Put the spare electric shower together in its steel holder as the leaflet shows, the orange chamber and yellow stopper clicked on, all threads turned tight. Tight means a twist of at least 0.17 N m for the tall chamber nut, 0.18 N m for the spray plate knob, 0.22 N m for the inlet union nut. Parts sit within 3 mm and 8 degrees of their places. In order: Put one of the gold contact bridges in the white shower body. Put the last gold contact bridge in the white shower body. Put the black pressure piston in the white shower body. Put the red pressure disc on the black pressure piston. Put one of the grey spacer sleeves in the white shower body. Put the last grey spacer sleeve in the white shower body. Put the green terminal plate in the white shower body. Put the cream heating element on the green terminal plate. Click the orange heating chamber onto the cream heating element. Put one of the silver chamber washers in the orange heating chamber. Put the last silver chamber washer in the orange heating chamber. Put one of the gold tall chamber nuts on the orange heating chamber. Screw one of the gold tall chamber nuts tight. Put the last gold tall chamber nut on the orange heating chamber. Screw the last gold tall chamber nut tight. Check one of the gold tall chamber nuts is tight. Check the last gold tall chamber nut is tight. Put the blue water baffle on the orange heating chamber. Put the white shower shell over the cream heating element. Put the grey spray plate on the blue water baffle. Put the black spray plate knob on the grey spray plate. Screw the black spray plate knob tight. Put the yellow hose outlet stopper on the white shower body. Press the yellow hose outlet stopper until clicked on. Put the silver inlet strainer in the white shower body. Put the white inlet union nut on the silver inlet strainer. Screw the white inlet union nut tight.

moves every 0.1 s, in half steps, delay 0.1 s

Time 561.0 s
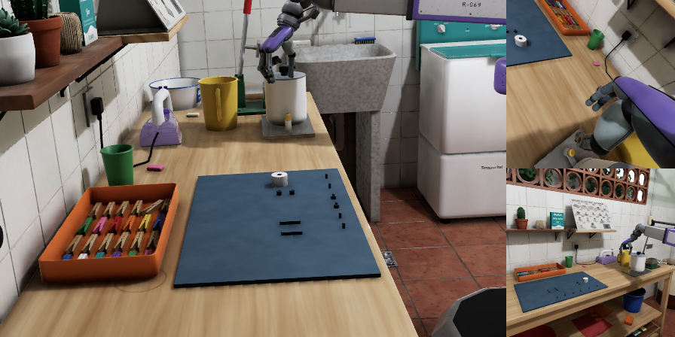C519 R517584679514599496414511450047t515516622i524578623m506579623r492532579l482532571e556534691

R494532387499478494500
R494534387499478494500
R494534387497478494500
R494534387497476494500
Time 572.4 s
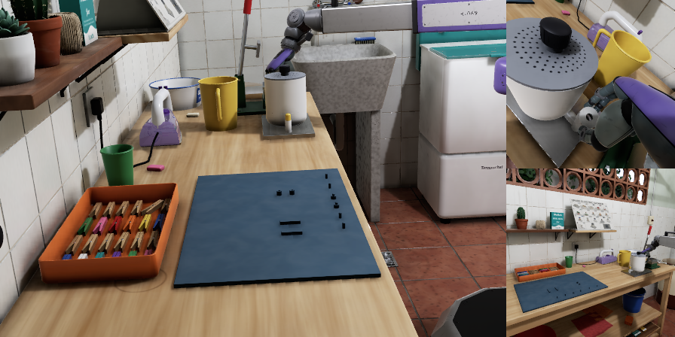C519 R522608747519597486406514470029t515526622i524570622m506570622r492528564l483531557e558554751

R500514498
hold
R502502498
hold
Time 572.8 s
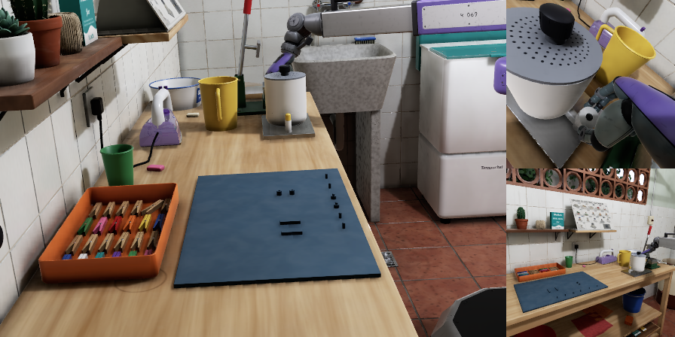C519 R522610746519597486406514470029t515526622i524570622m506570622r492528564l483531557e558556751

hold
R502498500500522500500
R502498500500546500500
R504498500500574500500
R504500500500594500500
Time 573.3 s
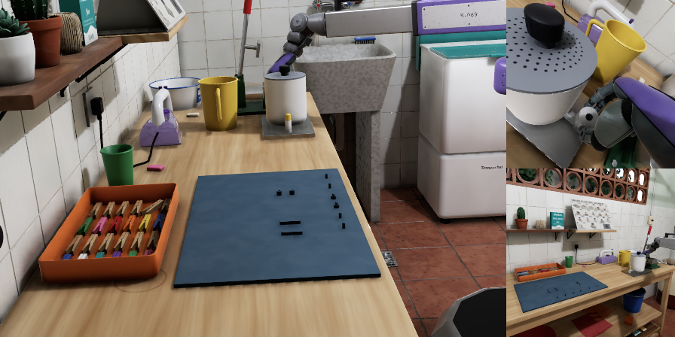C519 R522610746515597481401514496029t515526622i524570622m506570622r492528564l483531557e562556746

R506500499502606500500
R506498499502606500500t501515496i499493499m500491497
R504498498502590500500t500505499i499498500m500497499
R502498498502564500500t500499500i499500500m499500500r499500500
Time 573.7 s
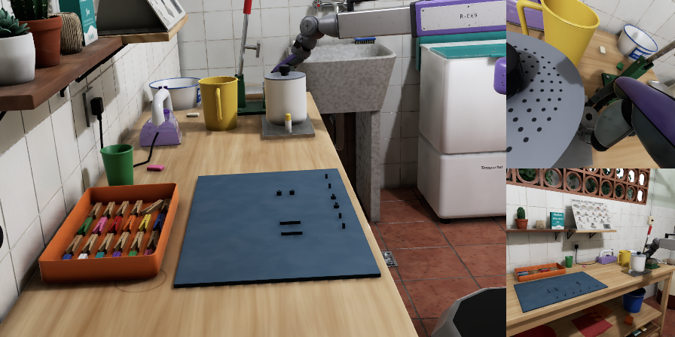C519 R522610746499597475421514559030t515526622i524571623m507571622r492528564l483531557e568556732

R500500498502512500500i500501500m499500500r499500500
R500500500500464500500t500499500m500501500r501500500
R498500502496418498500r501500500
R496498500494388497500
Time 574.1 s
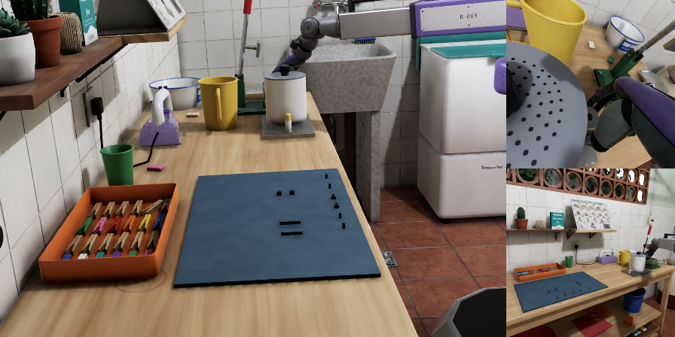C519 R522610746501597476418514555033t515524622i524572623m506572623r493528565l483531557e568556731

R492498499492374499500
R492496497490374499500
R494496497490394497500
R496496496494420497500i500499500m500499500
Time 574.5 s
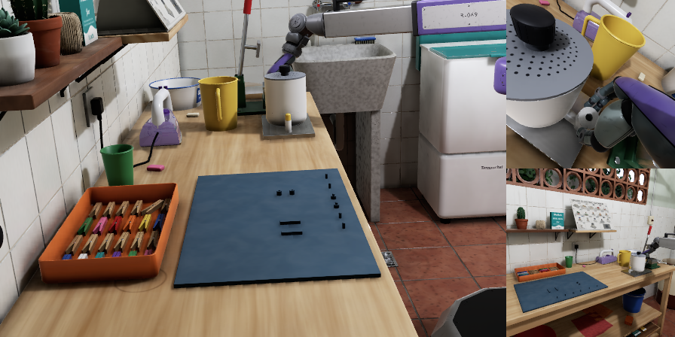C519 R521610746523596482406517470034t515523622i524572623m506572622r493528565l483531557e555556752

R498496496496454498500t500502499i500498500
Ri500498500m500499500
Rt500503499
hold
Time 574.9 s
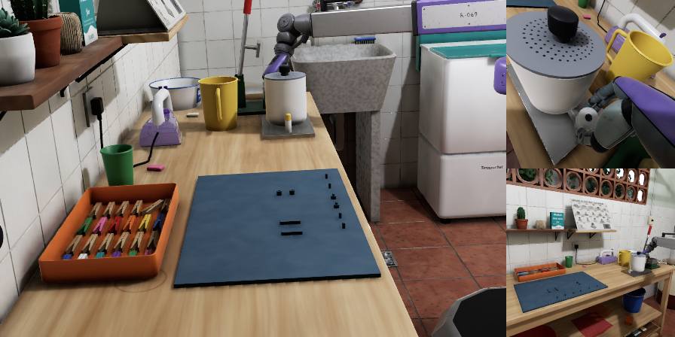C519 R521610746528595486414518452033t515523622i524570623m506572623r493528565l483531557e550556755

hold
Rt500501500i500498500m500497500r498503513l499501514
Rt501500500i500497500m500496500
R500496498i500497500m500501500
Rt500504499i499500500m500499500
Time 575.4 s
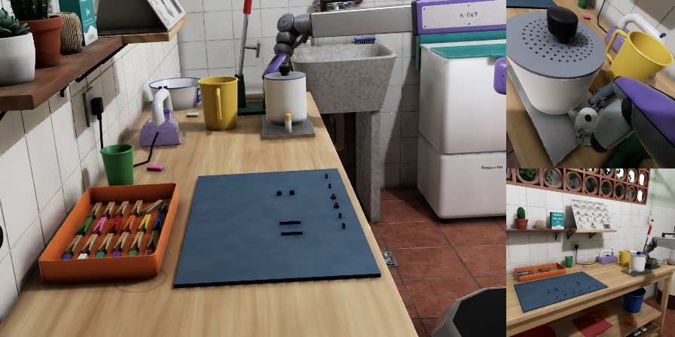C519 R521610746528595485414518452033t515522622i524569623m506571623r491531578l482532570e550556755

Rt501513497i499497499m500495498r500499497l501500499
Rt501518496i499494499m500492498r500499496l502499496
R500498500500514500500t501514497i499495499m500494498r500499496
R500498500500536500500t501515496i499494499m500493498r500499496l502499496
R502498502500568500500t502517495i499493499m500492498r500499496l501499496
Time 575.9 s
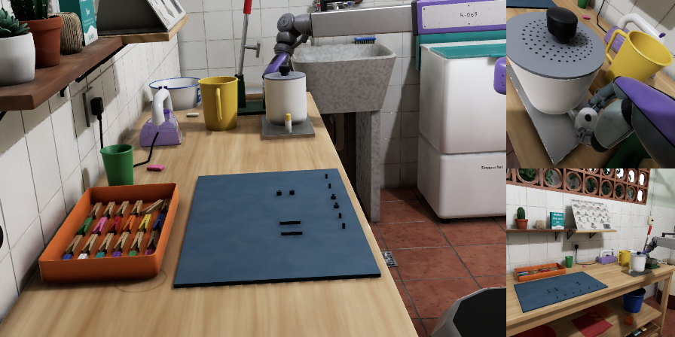C519 R521610746527595484412518457030t515524622i524568623m506570622r491530575l483531566e552556755

R504498502502598500500t502520494i499492498r500499496l501499496
R506498503502620500500t503522493i499491498m499491497r500499496l501500497
R508498503502628500500r500499496l501500497
R508498501502618500500t502511497i499496499m500495498r500500499l500500499
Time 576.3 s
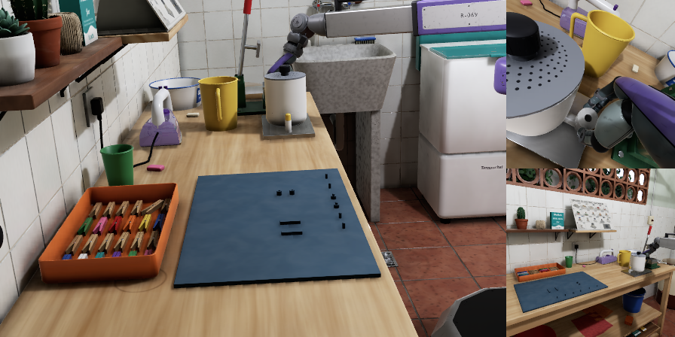C519 R521610747512595471404518521029t514524622i524568623m506569622r491529571l484530561e565556742

R506498501502594502500t500499500i499500500m501500500r500501502l500500502
Ri500501500m501501500
R500498500502494500500t500499500
R498498500502440498500t501500500i500501500m500501500
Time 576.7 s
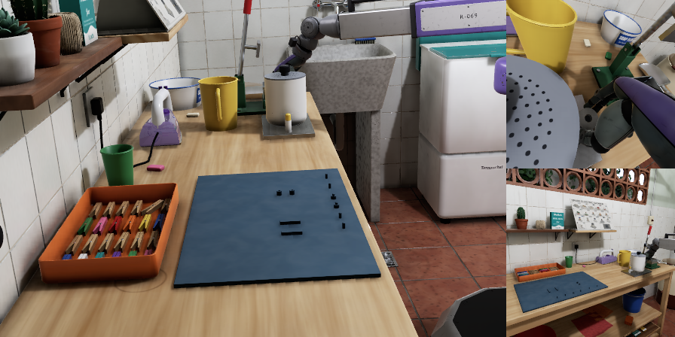C519 R521610747495595469427517566033t513522622i524569623m507571623r492530573l484530562e568556734

R494498497500400498500t501500500
R494498495500378500500
R494498495498370502500
R496496496498384502500t501505500i500498500m500497500r500501505l498503509
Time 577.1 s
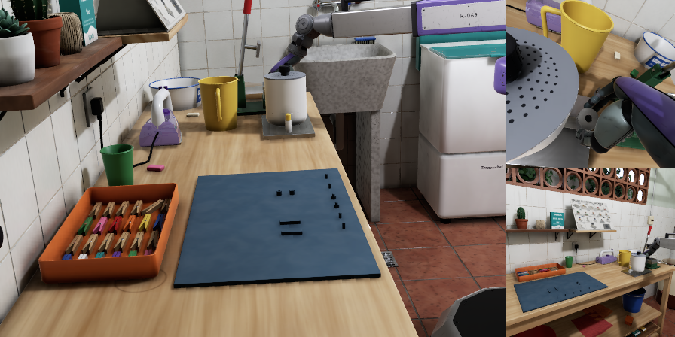C519 R521610747516595474402518507034t514521622i524570623m507572623r492530573l484530562e560556749

R497496494498408500500t501506500i500497500m500496500
R500496496498452500500t500501500i500497500m500496500
R502498498498504500500t500505499i499500500m500499500l500501502
R504498500498558500500t500514496i499497499m499496498r500500497l501500498
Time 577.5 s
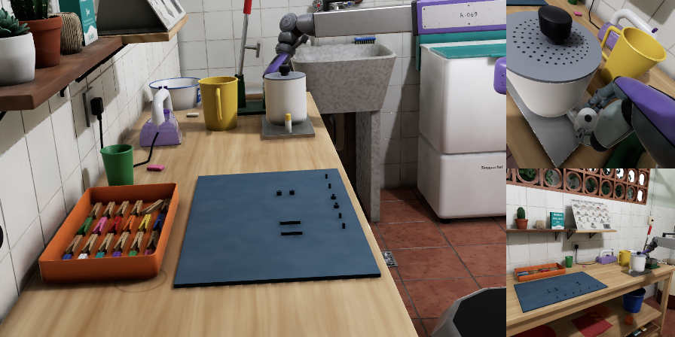C519 R521610746526595484411517458032t515522623i524569623m507569623r492531578l482532570e552556754

R506498503500598500500t501522493i499492498m499491496r500499496l502499496
R508498503500620500500t503523492i499490498m499490496r500499496
R508498503502628500500t504522493m500490497r500499496l502499496
R506496501502616500500t502511497i499495499m500495498r500500499l500500499
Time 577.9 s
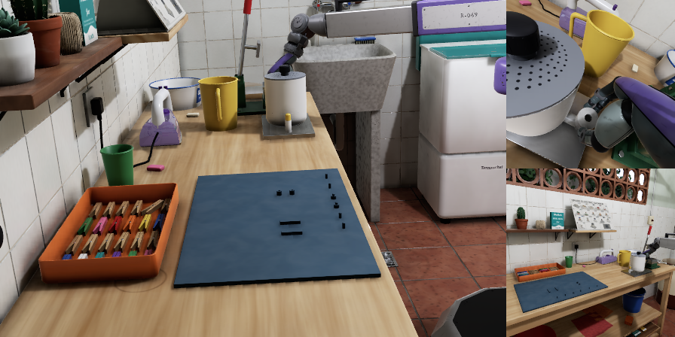C519 R521610747511595470404518521029t514525622i524569623m506569622r492530575l483531566e565556742

R506496501502594500500t500499500i499500500m501500500r500501502l499501502
R502496500502548500500i500501500m500501500l499500502
R500498500502492500500t500499500i500501500l500501502
R496498498502440500500i500501500m499501500
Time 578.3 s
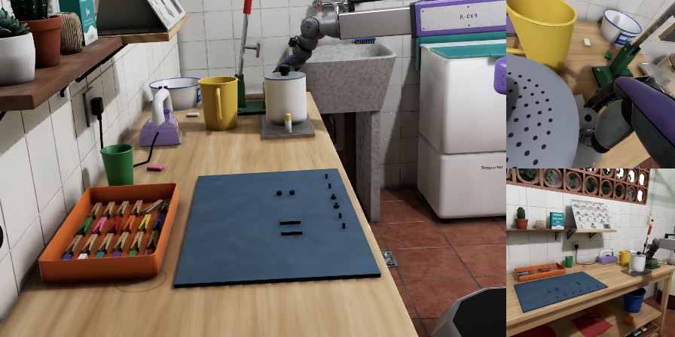C519 R522610747495595469426518565033t513522622i524570623m506570622r492531576l482532567e568556734

R496500498500402500500
R494498495500380500500
R494498495498372500500i500499500
R495496493498384502500t502501500i500498500m501501500r500500502l500500503
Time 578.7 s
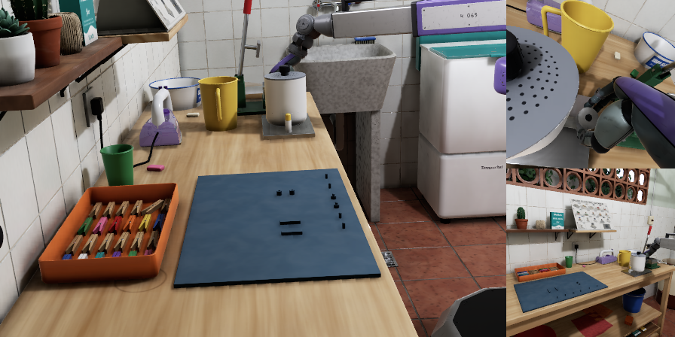C519 R521610747516595474402518507034t513522622i524571623m505571622r492531576l482532568e560556749

R496496496498406502500i500497500
R498496498498452500500t501501500i500496500
R500496500498506500500t500502500i500501500
R504498500500558500500t500510498i499497499m500496499r500500498l500500499
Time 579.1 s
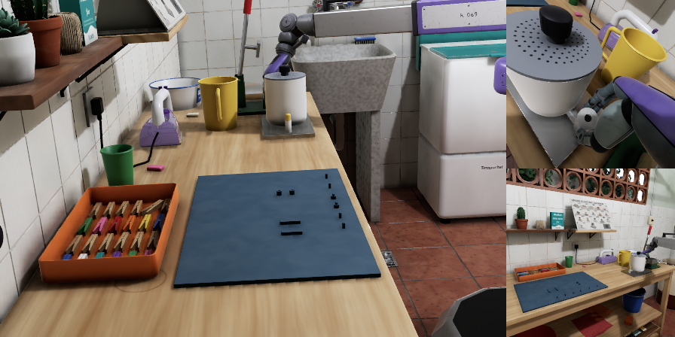C519 R521610747526595484411517458034t515522622i524569623m506572623r492531579l482532570e552556755

R508498503500598500500t501517495i499494498m500493498r500499496l501499496
R508498501500620500500t503522493i499491498m499491497
R508498501500628500500i499490498m499492498r500499496l502499496
R506498501502616500500t502510498i499495499m500496499r500500499l501500500
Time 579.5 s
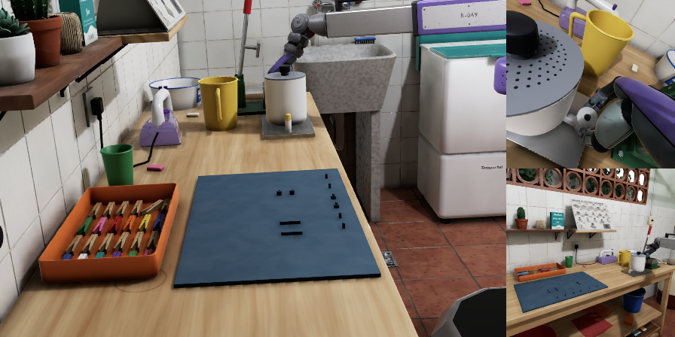C519 R522610747511595470404518521029t513525621i524569622m506569622r492530575l483531566e565556742

R504498498502592500500t500499500i499500500m501500500r500501502l499501502
Ri500501500m501501500l499500502
R498498498502492500500t501500500m500501500l499501502
R496498500502442500500
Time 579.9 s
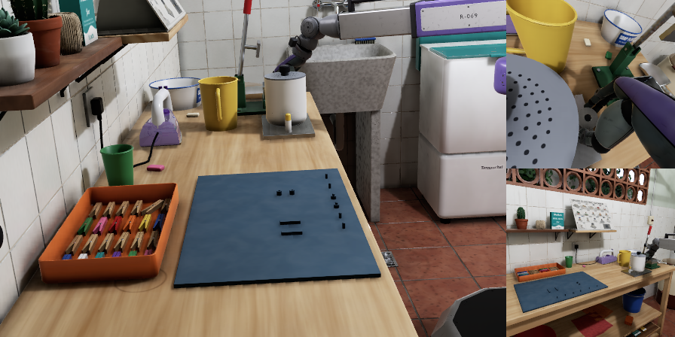C519 R522610747495595469427518566032t512523622i523570623m507570622r492531576l482531567e568556733

R494498497500402500500
R494498495500380500500
R494498495498370500500m500499500
R496496496498384502500t501501500m500502501r499500501l500500503
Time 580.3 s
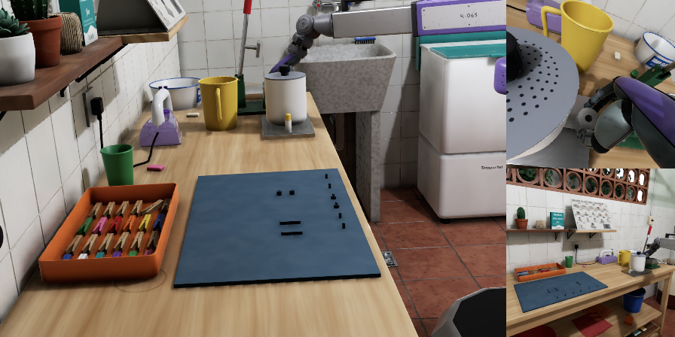C519 R521610747513595472403518517033t514522622i524570622m506571622r492531577l482532568e563556745

R496496496498408502500t502505499i500501500m500500501l500500502
Rt502513497i499497500m500496499r500499498l501500499
R500498498498506500500t502521494i499493499m499491497r500499496l502499496
R502498500498558498500t502522493i499491499m499491497
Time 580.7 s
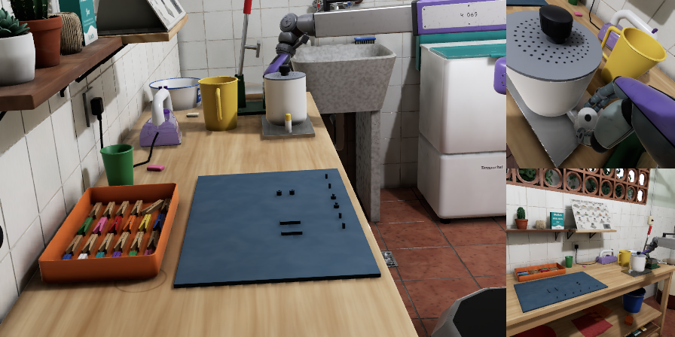C519 R521610747526595484411517458031t515524622i524570623m506570622r491531577l482532569e553557754

R504498502500598498500t502522493i499491498r500499496l502499496
R506498503500620500500t503522493r500499496l501500496
R508498501502628500500r500499496l501499496
R506498501502616500500t502511497i499496499m500496499r500500499l501500500
